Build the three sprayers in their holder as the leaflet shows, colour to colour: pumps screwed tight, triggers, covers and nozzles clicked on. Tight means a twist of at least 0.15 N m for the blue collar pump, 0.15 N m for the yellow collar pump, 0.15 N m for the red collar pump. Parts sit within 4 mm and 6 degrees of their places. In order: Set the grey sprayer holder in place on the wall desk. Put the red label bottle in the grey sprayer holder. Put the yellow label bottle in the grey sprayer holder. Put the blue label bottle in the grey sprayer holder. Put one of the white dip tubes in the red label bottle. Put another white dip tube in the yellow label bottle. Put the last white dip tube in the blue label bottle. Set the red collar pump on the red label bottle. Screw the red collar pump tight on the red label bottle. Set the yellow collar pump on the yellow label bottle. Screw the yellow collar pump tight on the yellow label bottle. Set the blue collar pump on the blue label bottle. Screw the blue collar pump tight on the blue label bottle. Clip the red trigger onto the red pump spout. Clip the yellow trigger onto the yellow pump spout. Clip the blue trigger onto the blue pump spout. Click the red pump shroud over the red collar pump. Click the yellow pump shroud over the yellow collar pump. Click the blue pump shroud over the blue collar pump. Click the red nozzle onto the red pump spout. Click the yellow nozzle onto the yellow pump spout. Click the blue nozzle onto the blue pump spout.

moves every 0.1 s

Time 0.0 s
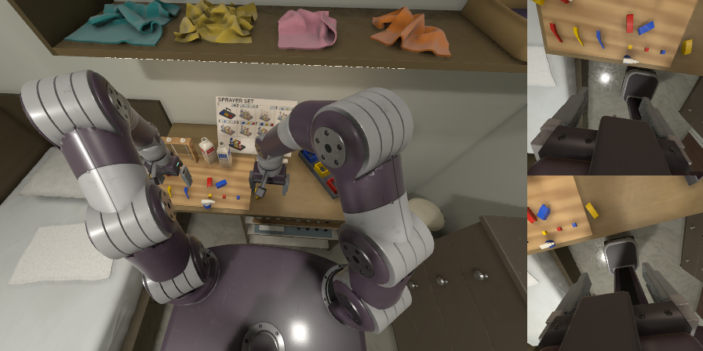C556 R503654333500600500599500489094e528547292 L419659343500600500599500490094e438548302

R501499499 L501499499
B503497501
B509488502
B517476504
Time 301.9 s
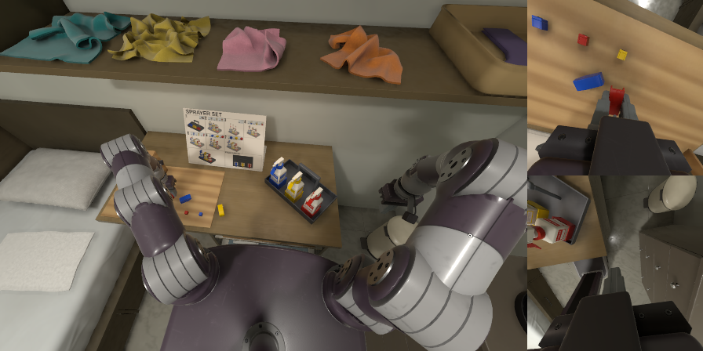C556 R600661318501600501600499490000e570555280 L388717362500600501400500495022e411602329

L543471492499511500500
L554474490499513500500
L560477488499514499500
L563479488500514499500
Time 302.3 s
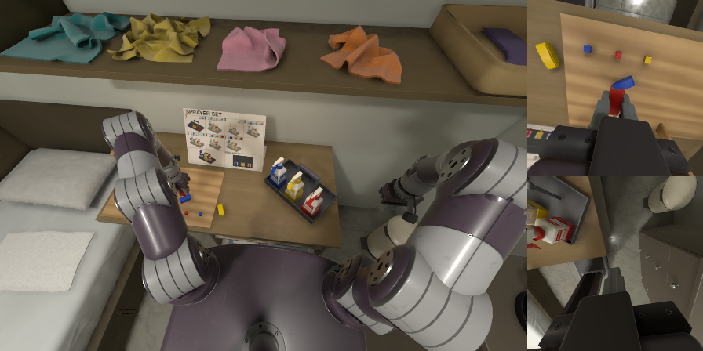C556 R600661318501600501600499490000e569555280 L410706358499600500401499514022e424585331

L563480488500514499500
L556481489499513499500
L544484491499510499500
L528489494499506499500
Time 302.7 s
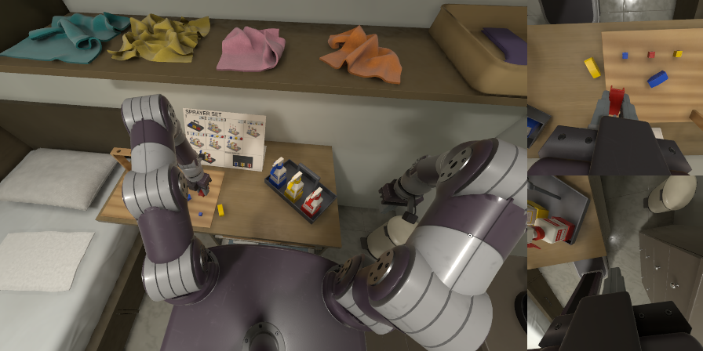C556 R600661318501600501599499490000e569555280 L431699355499600500405499531022e440575331

R499499499 L512495497
L502499499500501499500
hold
hold
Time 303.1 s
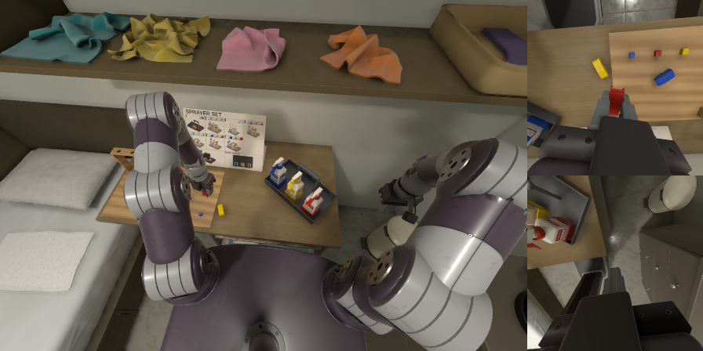C556 R600661318501600501600499490000e569555280 L437697354500600500406500534022e442574331

hold
B500497500
B500488500
B500475500
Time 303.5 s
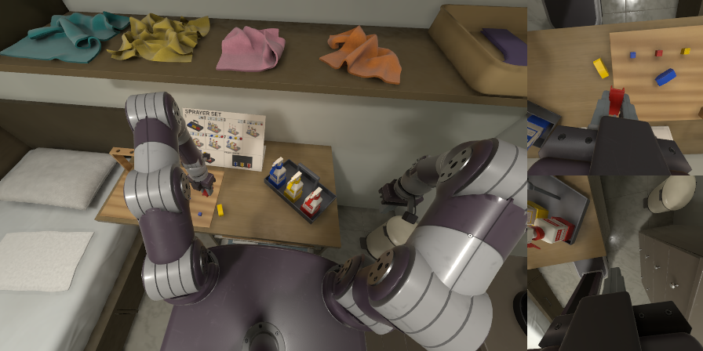C556 R601661318501600501599499490000e571555279 L437697354500600500406500535022e444574331

B500462501
B501452501
B501444500
B501440500
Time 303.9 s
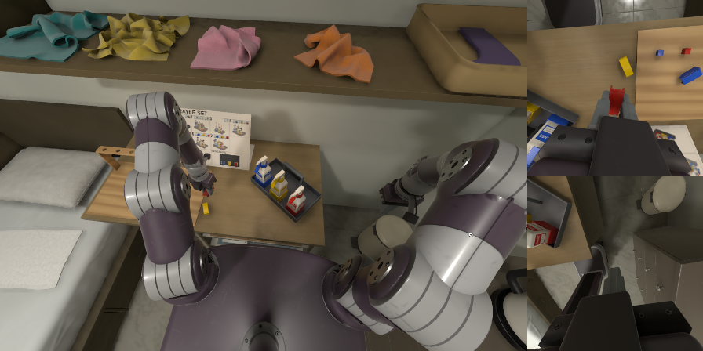C556 R601661318501600501599499490000e570555280 L437697354500600500406500535022e443573331

B500439500
B500441500
B501445501
B501453501
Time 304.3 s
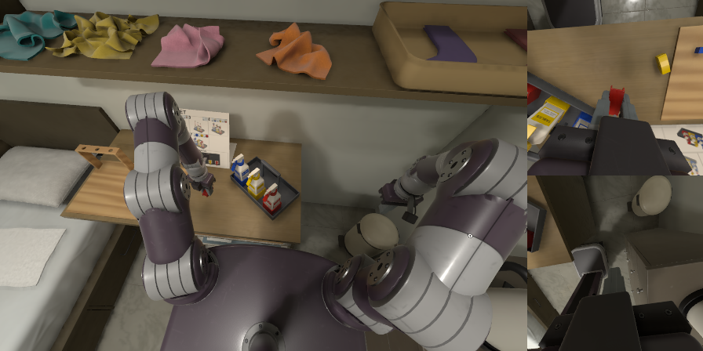C556 R600661318500600501600500490000e568555280 L436697354500600500406500534022e441574331

B500463500
B500476500
B500489500
hold
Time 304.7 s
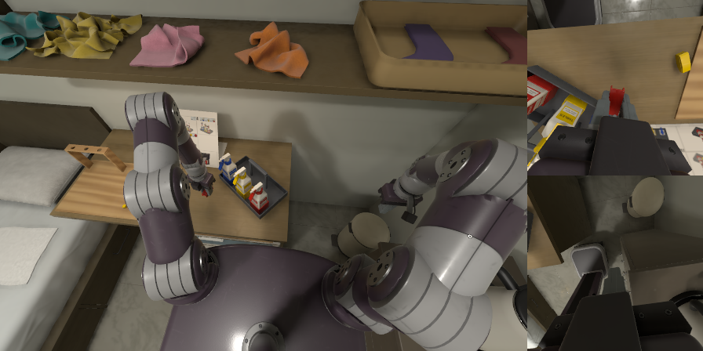C556 R598662318500600501600500490000e567555280 L435697354499600500406499535022e439574331

hold
hold
hold
hold
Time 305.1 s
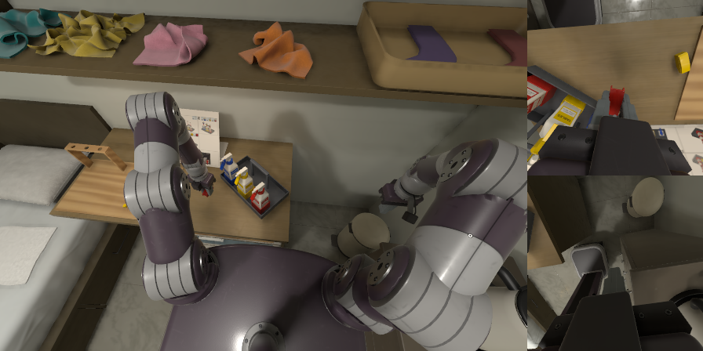C556 R600661318501600501599499490000e570555280 L437697354500600500406500535022e442574331

hold
hold
hold
L513492497500503500500
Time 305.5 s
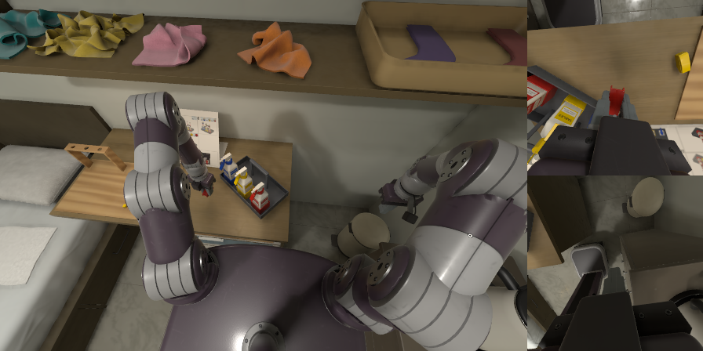C556 R600661318501600501599499490000e569555280 L437697354500600500406500535022e442574331

L530482494500507500500
L543473492500510500500
L550468490500512499500
L553466489499514499500
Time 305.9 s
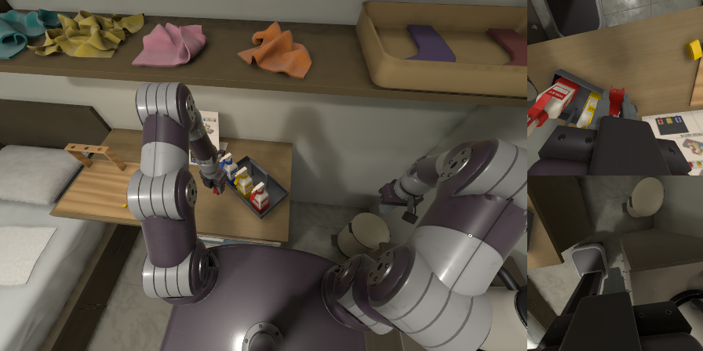C556 R600661318501600501600499490000e569555280 L453686352499600501412499548022e455564326

L553466490499514499500
L552468490499513499500
L550471491499512499500
L543480492499510499500
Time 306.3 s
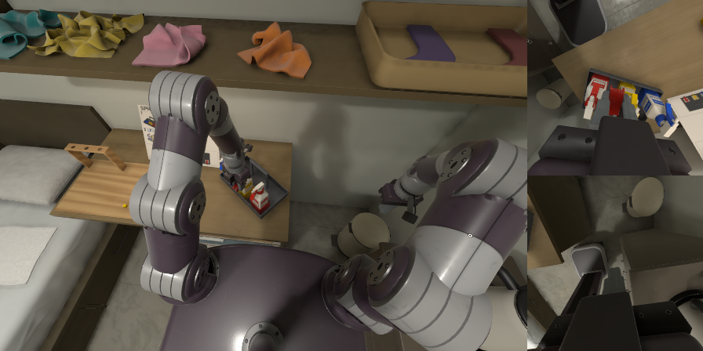C556 R600661318501600501600499490000e569555280 L477672348499600501423499564022e469554315

L533490494499507499500
L520501496500505498500
L510508497500504498500
L503508498
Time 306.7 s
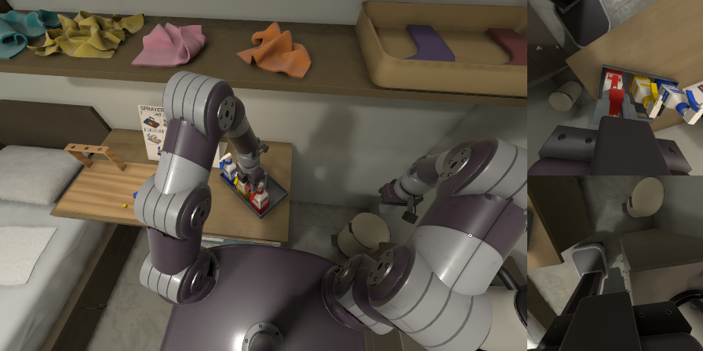C556 R600661319501600501600500490000e569555280 L487672347500600500429500571022e474554314

L500505499
hold
hold
hold
hold
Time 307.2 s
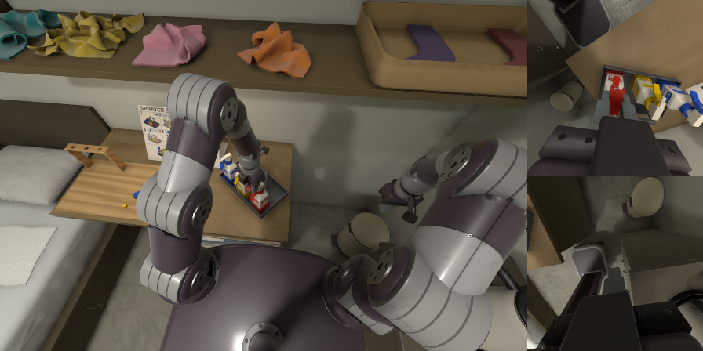C556 R600661318501600501600500490000e569555280 L487673346500600500430500571022e475555314

hold
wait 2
L499500499500505501500
L500500499500510501500
L500499500500514500500
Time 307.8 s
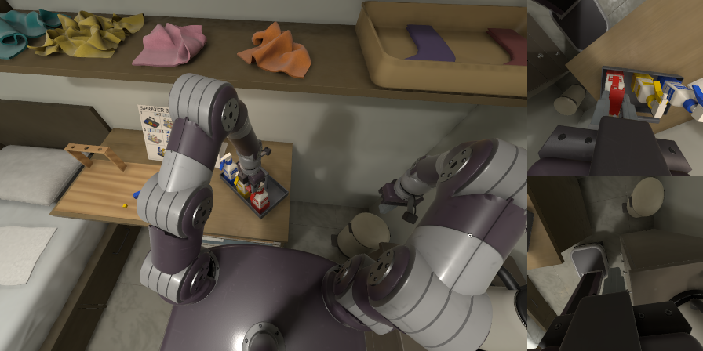C556 R600661318501600501600500490000e569555280 L487674347499600500437500578022e475555314

L500499500501518500500
L500500499501519501500
L500500499500518501500
L500499500500518500500
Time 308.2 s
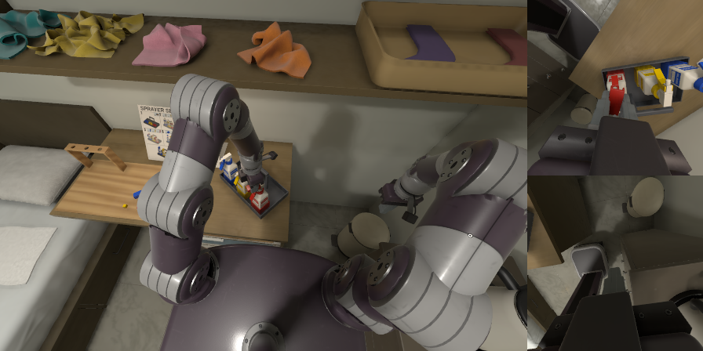C556 R600661318501600501600500490000e569555280 L488674347499600501462499593022e476555314

L499499500500519500500
L499500499500519501500
L500500499500518501500
L500499500500518501500
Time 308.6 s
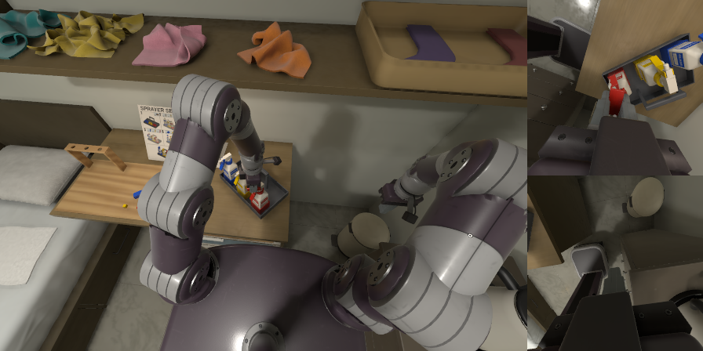C556 R600661318501600501600500490000e569555280 L488674347497600501490498600022e476556314

L500499500500519501500
L500500500500519501500
L500500499500518501500
L500499499500518501500
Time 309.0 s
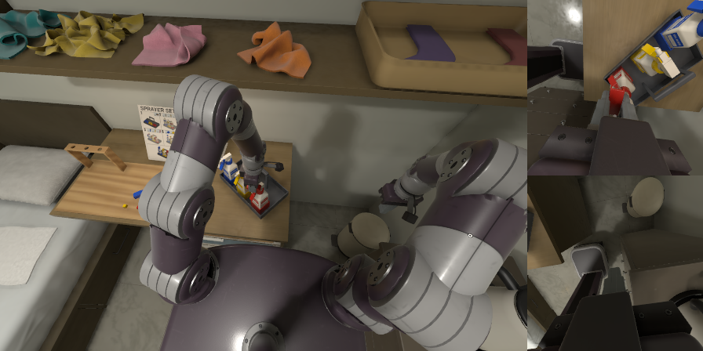C556 R600661318501600501600500490000e569555280 L488674347496600502519499598022e477556314

L500499500500518501500
L500499500499518500500
L500500500499519501500
L499500500500519501500
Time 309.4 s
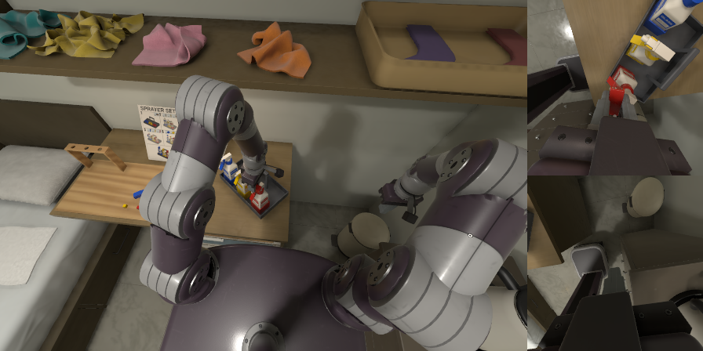C556 R600661318501600501600500490000e569555280 L489674348495600502543500590022e477556314

L500499499500518501500
L500499499499518501500
L500499500499519501500
L499499500500519501500
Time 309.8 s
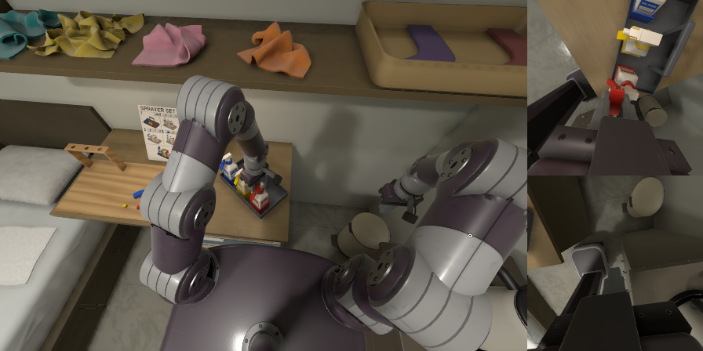C556 R600661318501600501600500490000e569555280 L489674348494600503570502571022e478556314

L499500500500518501500
L500500499499518501500
L500499499499518501500
L500499500499518501500
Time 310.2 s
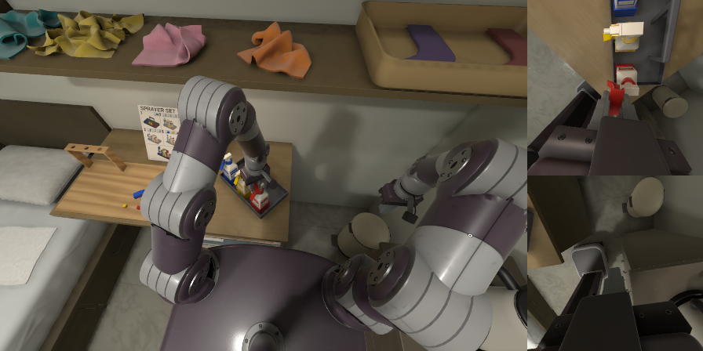C556 R600661318501600501600500490000e569555280 L489674348493600504587504549022e478556314

L500499500499519501500
L500500499499519502500
L500500499499518502500
L500499500499518501500
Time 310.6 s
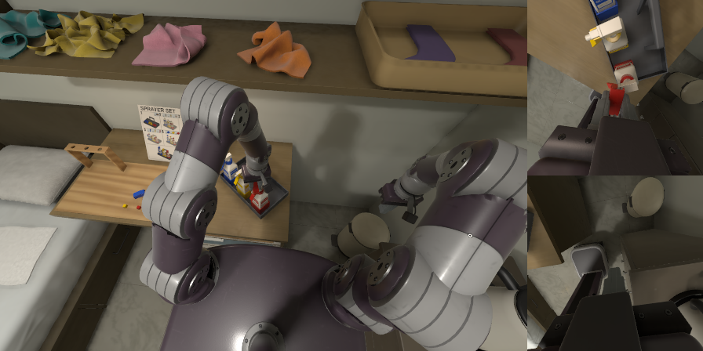C556 R600661318501600501600500490000e569555280 L490674348492600504597507525022e479557314

L500499500499519501500
L499500499499518501500
L499500499499518502500
L499499500499518502500
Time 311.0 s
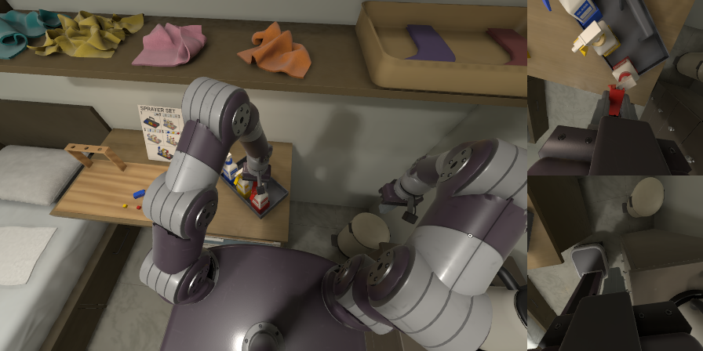C556 R600661318501600501600500490000e569555280 L490674348491599505599510493022e480557314

L500499500499518501500
L500500499499519501500
L500500499498519502500
L500499499498518502500
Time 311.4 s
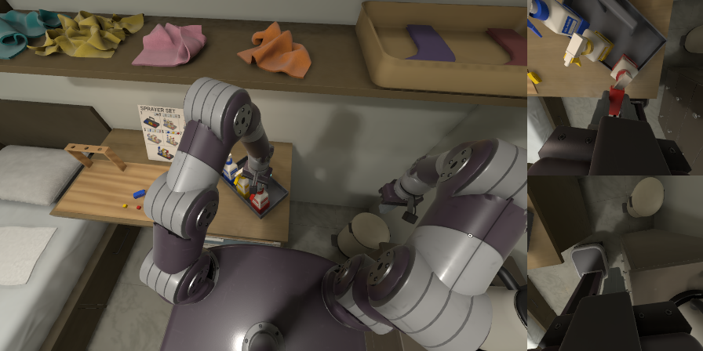C556 R600661318501600501600500490000e569555280 L490674349490599505593511464022e480557314

L500499500499518501500
L500500500499518501500
L499500499498518502500
L499499499498519502500
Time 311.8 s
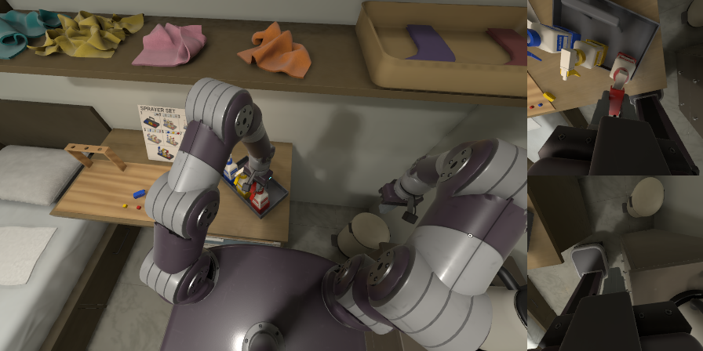C556 R600661318501600501600500490000e569555280 L490675349489599505579512439022e481557314

L500499500499519502500
L500499500499518502500
L500499500498518502500
L500499500498518501500
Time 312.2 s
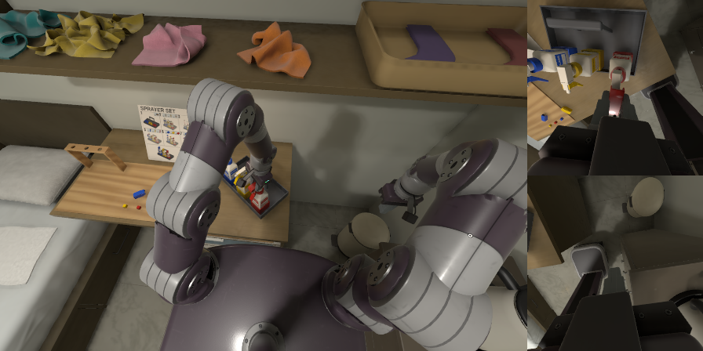C556 R600661318501600501600500490000e569555280 L491674349487599506557512419022e482557314

L500500500498518501500
L499500499498518502500
L500499499499518502500
L500499500498519502500
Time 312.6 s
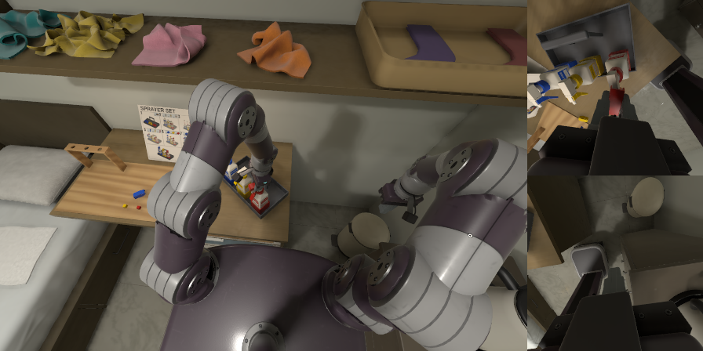C556 R600661318501600501600500490000e569555280 L491675349487599507536511407022e482557314

L500499500498519502500
L499500500498518502500
L499500499498518502500
L500499499498518502500
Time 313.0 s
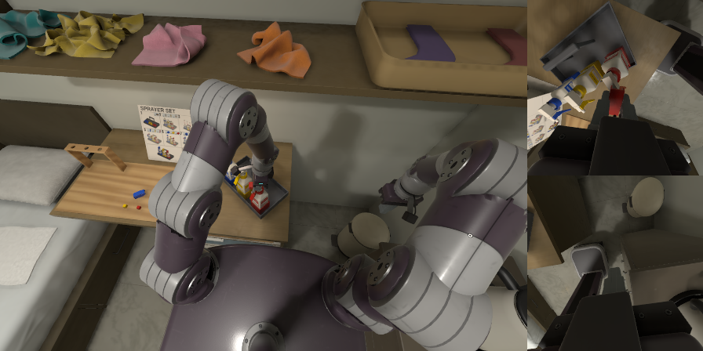C556 R600661318501600501600500490000e569555280 L491675350486599508504508400022e483558314

L500499499498518502500
L500500500498518502500
L500500500498518502500
L499499500497518502500
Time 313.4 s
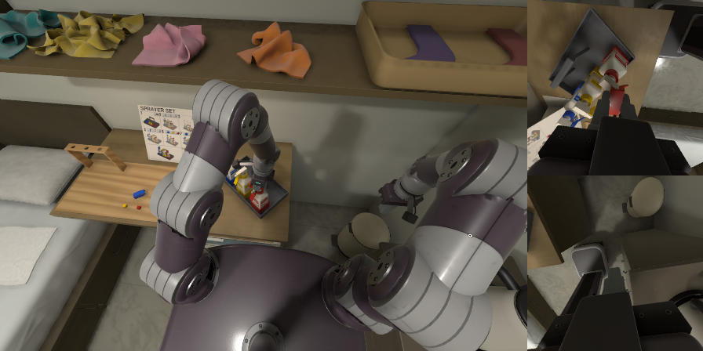C556 R600661318501600501600500490000e569555280 L492675350484598508475504403022e483558314

L499499499497519502500
L500499500498519502500
L500499500498518502500
L500499500498518502500
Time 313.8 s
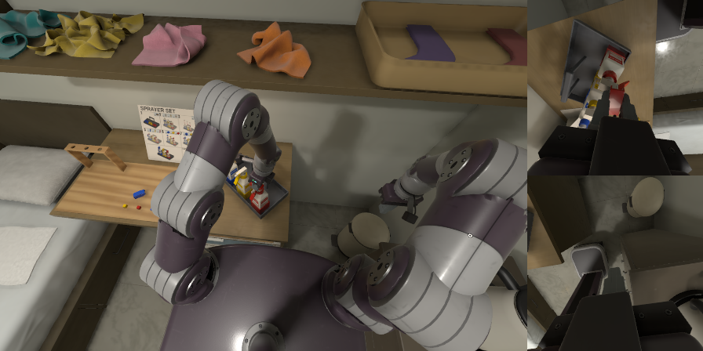C556 R600661318501600501600500490000e569555280 L492675350483598509449499414022e484558314

L500500500497518502500
L500500499497518502500
L500499499498518502500
L499499499498518502500
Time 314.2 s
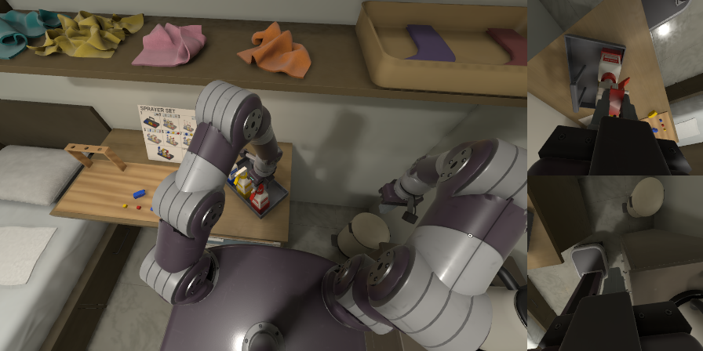C556 R600661318501600501600500490000e569555280 L492675350483598510427494432022e485558314

L499500500497518502500
L500500500497518503500
L500499500497518503500
L500499499497518502500
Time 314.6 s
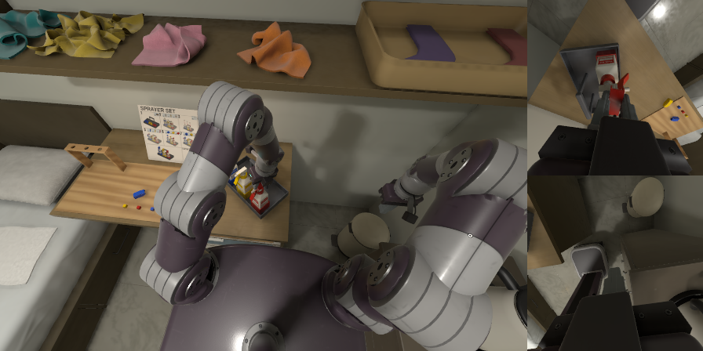C556 R600661318501600501600500490000e569555280 L493675350481598510413488453022e485559314

L500499499497518502500
L499499500497518502500
L499499500497518503500
L500500500497518503500
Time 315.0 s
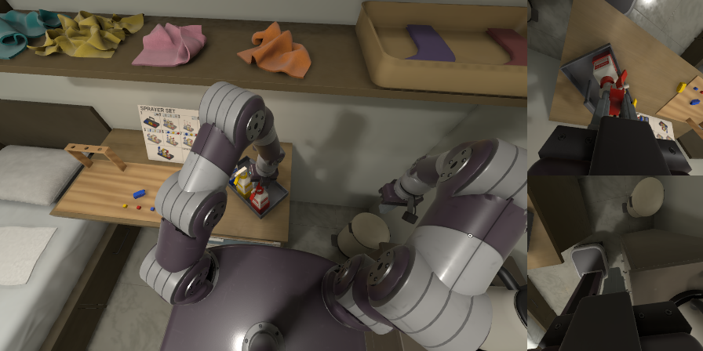C556 R600661318501600501600500490000e569555280 L493675351480597510403482483022e486559314

L500500500497518502500
L500499500497518502500
L499499499497518503500
L499500499497518503500
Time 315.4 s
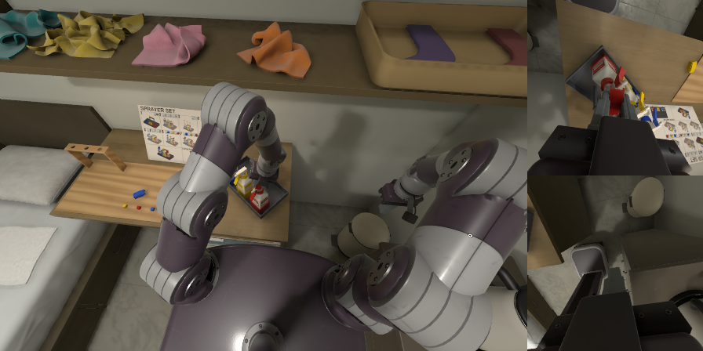C556 R600661318501600501600500490000e569555280 L493675351479597511403478512022e486559314

L500500499497517502500
L500499499498510501500
L499499499499503500500
hold
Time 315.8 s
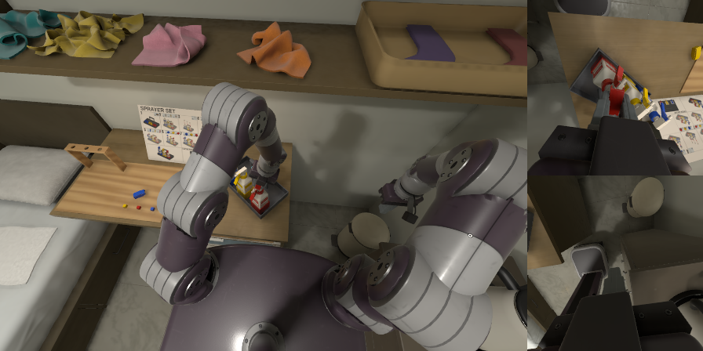C556 R600661318501600501600500490000e569555280 L493675351479597511406477525022e487559314

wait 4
L498500499
hold
hold
hold
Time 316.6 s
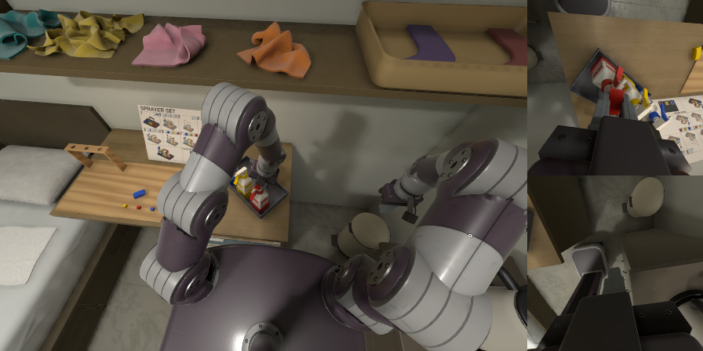C556 R600661318501600501600500490000e569555280 L493675351479597511406477524022e487559314

L499499500498508501500
L500499500497516503500
L500499500497518503500
L500499500497518503500
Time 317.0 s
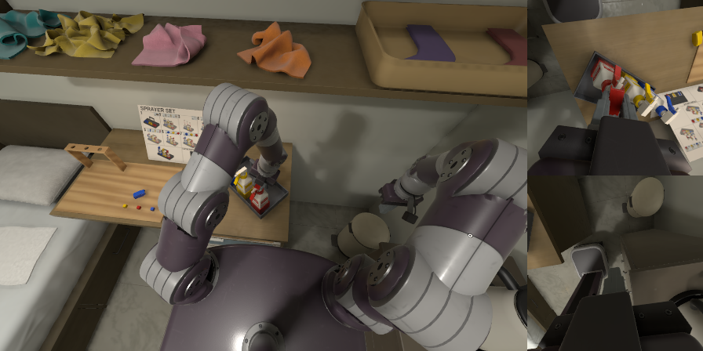C556 R600661318501600501600500490000e569555280 L493675351478597512413475543022e487559314

L500499499496518503500
L500499499496517502500
L499499500497514502500
L499500500498511502500
